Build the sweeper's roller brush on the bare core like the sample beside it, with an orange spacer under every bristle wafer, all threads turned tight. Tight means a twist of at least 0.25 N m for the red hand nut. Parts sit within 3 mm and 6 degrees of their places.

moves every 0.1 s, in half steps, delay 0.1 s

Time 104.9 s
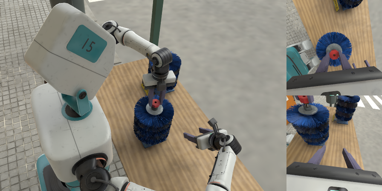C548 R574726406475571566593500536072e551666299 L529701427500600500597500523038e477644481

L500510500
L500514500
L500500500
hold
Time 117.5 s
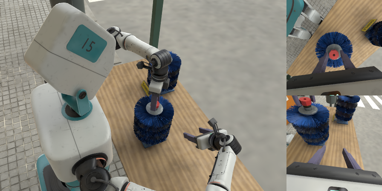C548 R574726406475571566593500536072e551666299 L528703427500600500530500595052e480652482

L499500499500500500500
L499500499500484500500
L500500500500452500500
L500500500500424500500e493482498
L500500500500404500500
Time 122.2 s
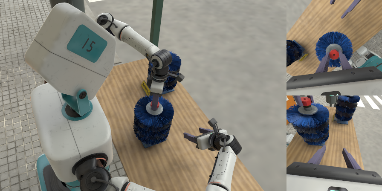C548 R574726406475571566593500536072e551666299 L528703427500600500469500405038e473633478

L499500501500610500500
L499500501500610500500
L499500501500610500500
L499500501499610499500
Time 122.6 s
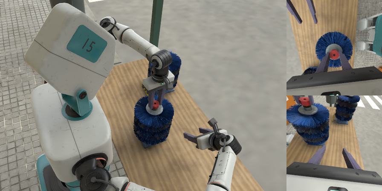C548 R574726406475571566593500536072e551666299 L528703427500600500408500460038e475639480

L499500501499610499500e504518507
L500500503500610500500
L500500503500610500500
L500500503500610500500
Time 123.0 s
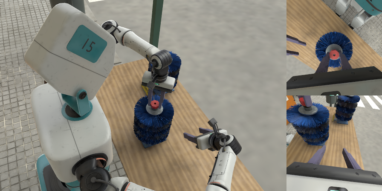C548 R574726406475571566593500536072e551666299 L528703427500600500409500541038e477644481

L500500503500610500500
L500500503500610500500e504516504
L500500503500608500500
L500500503500606500500
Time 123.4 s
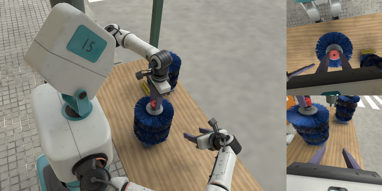C548 R574726406475571566593500536072e551666299 L528703427500600500470500595038e479648482

L500500503500596500500
L500500503500578500500
L499500501500546500500
hold
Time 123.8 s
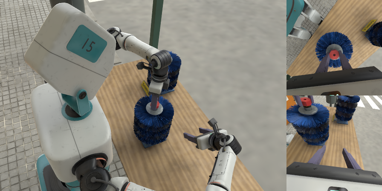C548 R574726406475571566593500536072e551666299 L528703427500600500534500594038e480652482

hold
hold
L499500501500500500514
hold
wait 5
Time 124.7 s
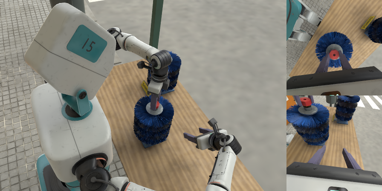C548 R574726406475571566593500536072e551666299 L528703427500600500537500593038e480653482

L500500500
L501500499500482500500
L501500499500452500500e494486500
L500500500500424500500
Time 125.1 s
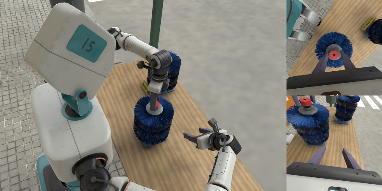C548 R574726406475571566593500536072e551666299 L528703427500600500532500595052e480652482

L500498500499404499500
L500500500500396500500
L500500500499394501500
L501500499499392501500e490478498
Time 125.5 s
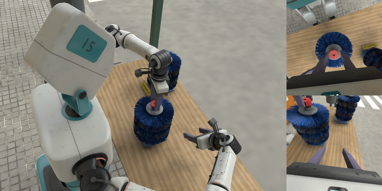C548 R574726406475571566593500536072e551666299 L528703427500600500465500594052e479649482

L500500500500392500500
L499500499500394500500
L500500500500394500500
L500500500500392500500e490476495
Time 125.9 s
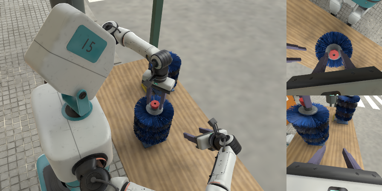C548 R574726406475571566593500536072e551666299 L528703427500600500408500539052e477645481

L500498500500392500500
L500498500500392500500
L500500500500392500500
L500500500500394500500e490474493
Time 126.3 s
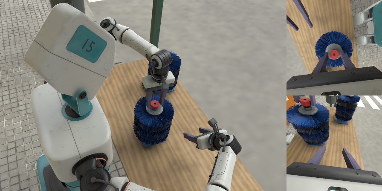C548 R574726406475571566593500536072e551666299 L528703427500600500409500458052e475640480

L500500500500394500500
L500500500500392500500
L500500500500392500500
L500500500501394499500e488470484
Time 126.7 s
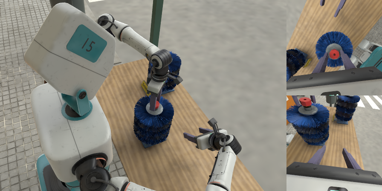C548 R574726406475571566593500536072e551666299 L528703427500600500468499405052e473634478

L500500500500394500500
L500500500500392500500
L500500500500392500500
L500500500500394500500e488466478
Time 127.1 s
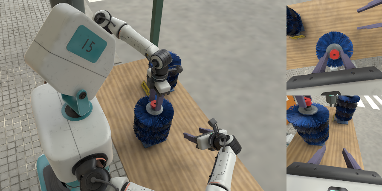C548 R574726406475571566593500536072e551666299 L528703427500600500548500412052e471628475

L500500500500394500500
L500500500500392500500
L500500500500392500500
L500500500500400500500
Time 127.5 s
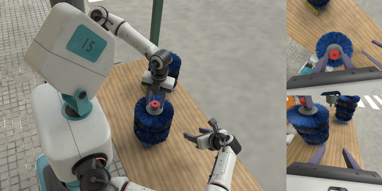C548 R574726406475571566593500536072e551666299 L528703427500600500597500475052e468622470

L499500499500414500500
L500500500500440500460
L500498500500474500460
L500500500500494500460
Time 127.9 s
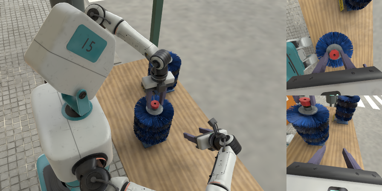C548 R574726406475571566593500536072e551666299 L528703427500600500593500538052e466617466

L500500500500500500460
L500500500500502500490
L500500500500502500490
L500500500500500500490
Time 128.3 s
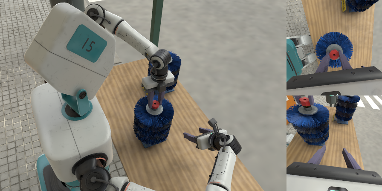C548 R574726406475571566593500536072e551666299 L528703427500600500592500540038e466617466

hold
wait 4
L500500500500534500500
L500500500500570500500
L500500500500594500500e511524520
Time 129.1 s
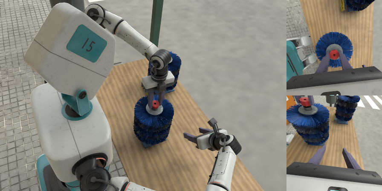C548 R574726406475571566593500536072e551666299 L528703427500600500595500530038e466617467

L499500499500608500500
L499500499500614500500
L499500499500614500500
L497500500500614500500
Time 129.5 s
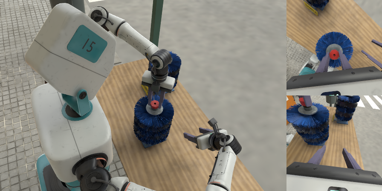C548 R574726406475571566593500536072e551666299 L528703427500600500589500454038e469624472

L497500500500614500500e511526517
L497500500500614500500
L497500500500610500500
L497500500500584500500
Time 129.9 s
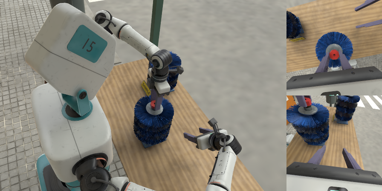C548 R574726406475571566593500536072e551666299 L529703427500600500522500403038e472630476

L496500501500554500500
L497500503500540500500
L497500503500538500500
L497500503500538500500
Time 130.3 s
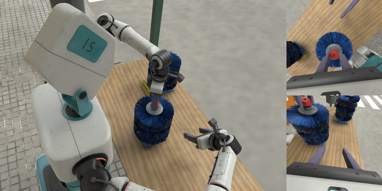C548 R574726406475571566593500536072e551666299 L529703427500600500473500404038e473634478

L497500503500542500500
L497500503500568500500e501510507
L497500503500594500500
L497500503500580500500
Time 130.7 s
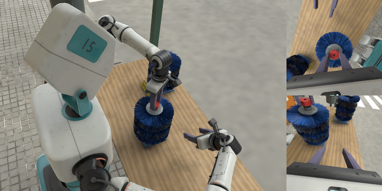C548 R574726406475571566593500536072e551666299 L529703427500600500438500421038e474637479

L497500503500552500500
L498500504500540500500
L498500504500538500500
L498500504500538500500
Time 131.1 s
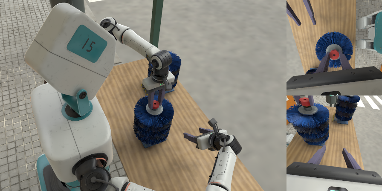C548 R574726406475571566593500536072e551666299 L528703427500600500409500459038e476640480

L498500504500542500500
L498500504500570500500e501510504
L498500504500598500500
L498500504500610500500
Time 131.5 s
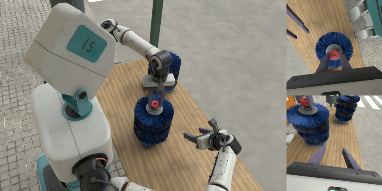C548 R574726406475571566593500536072e551666299 L528703427500600500400500497038e476642481

L498500504500614500500
L500500503500616500500e506520506
L500500503500610500500
L500500503500582500500
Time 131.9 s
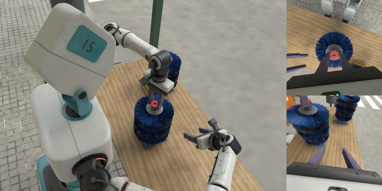C548 R574726406475571566593500536072e551666299 L528703427500600500433500574038e478647482

L500500503500554500500
L500500503500540500500
L501500501500538500500
L501500501500538500500
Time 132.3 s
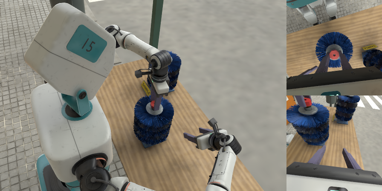C548 R574726406475571566593500536072e551666299 L528703427500600500476500597038e479650482

L501500501500540500500
L501500501500554500500e500502500
L501500501500566500500
L501500501500544500500
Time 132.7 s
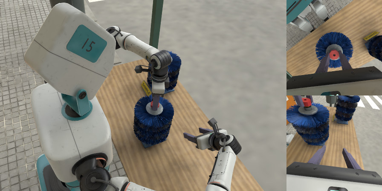C548 R574726406475571566593500536072e551666299 L528703427500600500510500599038e480651482

L501500501500516500500
hold
hold
L501500501500498500514
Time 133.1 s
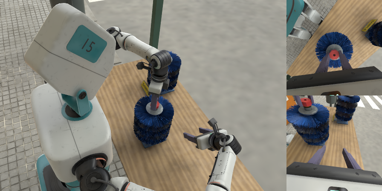C548 R574726406475571566593500536072e551666299 L528703427500600500530500595038e480652482

hold
hold
hold
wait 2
L499500499500494500500
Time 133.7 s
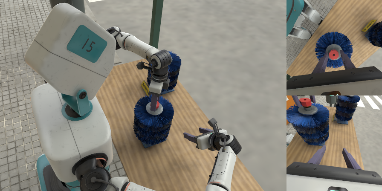C548 R574726406475571566593500536072e551666299 L528703427500600500530500596052e480652482

L499500499500468500500
L500500500500438500500
L500500500500414500500
L500500500500398500500
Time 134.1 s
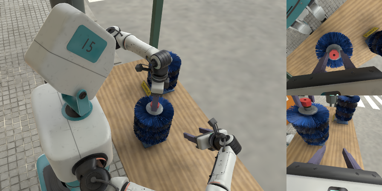C548 R574726406475571566593500536072e551666299 L528703427500600500506500600052e479651482

L500500500500392500500e493478498
L500500500500392500500
L500500500500392500500
L500500500500392500500
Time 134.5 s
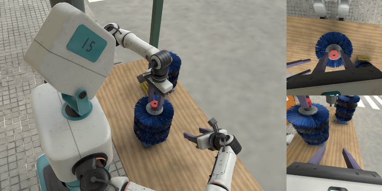C548 R574726406475571566593500536072e551666299 L528703427500600500432500574052e478647482

L500500500500392500500e489476497
L500500500499392499500
L500500500499392499500
L500500500500392500500
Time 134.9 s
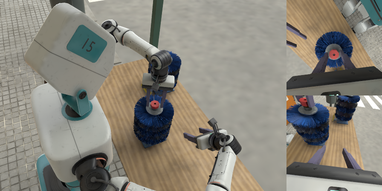C548 R574726406475571566593500536072e551666299 L528703427500600500400500500052e476642481

L500500500500392500500e490474493
L500500500500392500500
L500500500500392500500
L500500500500392500500e490474490
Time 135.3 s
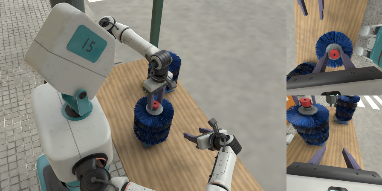C548 R574726406475571566593500536072e551666299 L528703427500600500432500426052e474637479

L500500500500392500500
L500498500500392500500
L500500500500392500500e488472487
L500500500499392499500
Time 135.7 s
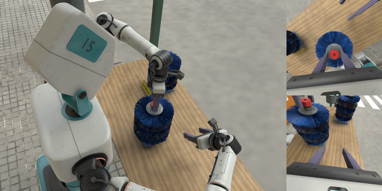C548 R574726406475571566593500536072e551666299 L528703427500600500508500400052e473632477

L500500500500392500500
L500500500500394500500
L501500499500406500500e488472478
L500498500500424500460
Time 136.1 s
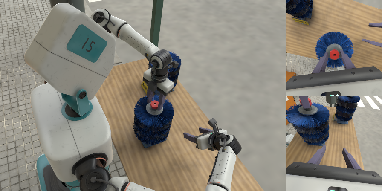C548 R574726406475571566593500536072e551666299 L528703427500600500579500438052e470626474

L500498500500456500460
L500500500500486500460
hold
L500500500500500500460
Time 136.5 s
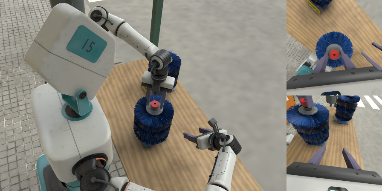C548 R574726406475571566593500536072e551666299 L528703427500600500596500471043e468623471

L499500501500500500490
L499500501501500501490
L499500501501502501490
hold
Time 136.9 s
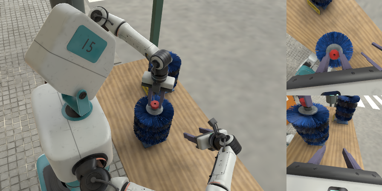C548 R574726406475571566593500536072e551666299 L528703427500600500596500471038e469623471

L499500501500500500500
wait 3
L499500501500530500500
L499500501500562500500
L499500501500584500500
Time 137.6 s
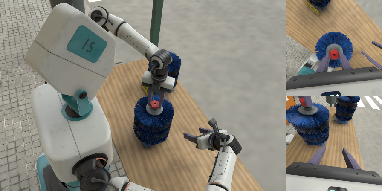C548 R574726406475571566593500536072e551666299 L528703427500600500592500462038e469623472

L499500501500592500500
L499500501500572500500
L499500501500548500500
L499500501500538500500
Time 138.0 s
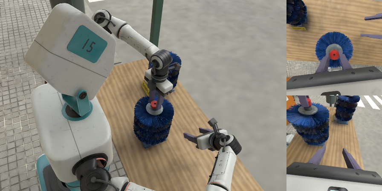C548 R574726406475571566593500536072e551666299 L528703427500600500555500417038e471629475

L499500501500534500500
L499500501500534500500e501502501
L499500501500540500500
L499500501500564500500
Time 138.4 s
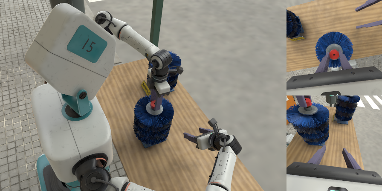C548 R574726406475571566593500536072e551666299 L528703427500600500531500405038e472630476

L499500501500588500500
L499500501500600500500
L499500501500602500500
L497500503500602500500e507520510
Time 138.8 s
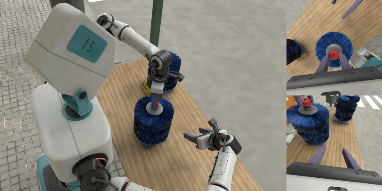C548 R574726406475571566593500536072e551666299 L528703427500600500472500404038e474635478

L497500503500602500500
L497500503500602500500
L497500503500598500500
L499500501500576500500
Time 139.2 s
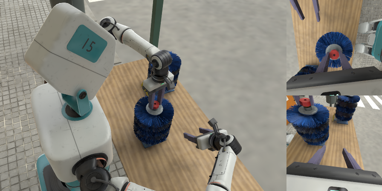C548 R574726406475571566593500536072e551666299 L528703427500600500413500450038e476640480

L500500503500550500500
L500500503500538500500
L498500504500534500500e497502503
L498500504500534500500
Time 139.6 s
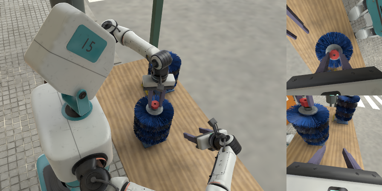C548 R574726406475571566593500536072e551666299 L528703427500600500400500492038e477643481

L500500503500540500500
L500500503500564500500
L500500503500588500500
L500500503500600500500
